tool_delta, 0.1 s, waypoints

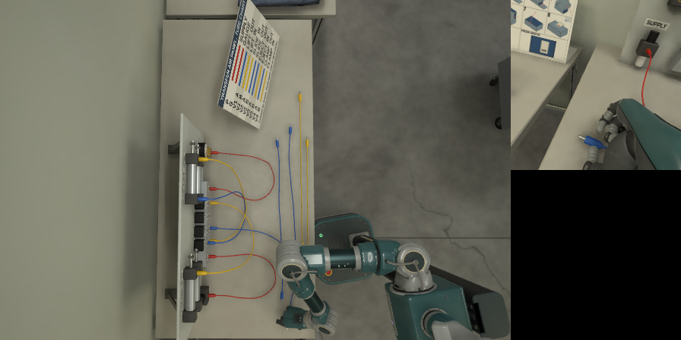R 132 1303 -526, -6 91 -41, -99 0 15, 12, tips 18 28 106, 17 66 108, 7 44 74, -10 40 66, -21 39 60. Camera 1320, 0 100 7, 100 0 0

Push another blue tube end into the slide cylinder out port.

R496502509500500500501t500500500i500500500m500500500r500500500l500500500
